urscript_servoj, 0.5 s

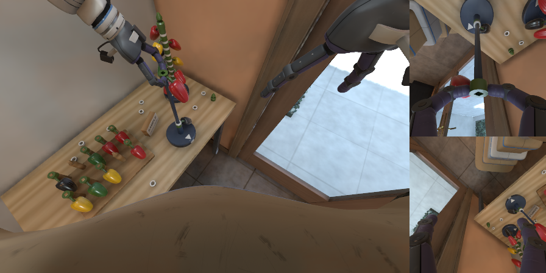R joints 143 33 -87 132 -83 45 101, 267 -201 1235, 15 0 -99, -3 100 0, 126, tips 0 -75 146, 0 74 147. L joints 109 29 -96 94 -62 25 -11, 428 87 1134, 3 -49 -87, 100 6 -1, 21, tips 0 21 129, 0 -17 130. Torso joints 587. Base. Camera 80 -4 1436, 45 -3 -89, -6 -100 0
servoj([2.4912, 0.5680, -1.5197, 2.2971, -1.4510, 0.7774, 1.7633]) # right
rq_move(0) # right
set_thumb([0.000, -0.075, 0.146]) # right
set_index([0.000, 0.074, 0.147]) # right
servoj([1.9048, 0.4993, -1.6780, 1.6403, -1.0746, 0.4430, -0.1927]) # left
rq_move(212) # left
set_thumb([0.000, 0.021, 0.129]) # left
set_index([0.000, -0.017, 0.130]) # left
set_torso([0.587])
set_base([0.000, 0.000, 0.0000])

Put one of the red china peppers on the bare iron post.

set_thumb([0.000, -0.074, 0.146]) # right
servoj([1.8587, 0.5052, -1.7259, 1.6613, -1.0101, 0.3933, -0.1986]) # left
rq_move(242) # left
set_thumb([0.000, 0.011, 0.124]) # left
set_index([0.000, 0.000, 0.120]) # left
set_base([0.000, 0.000, 0.0001])
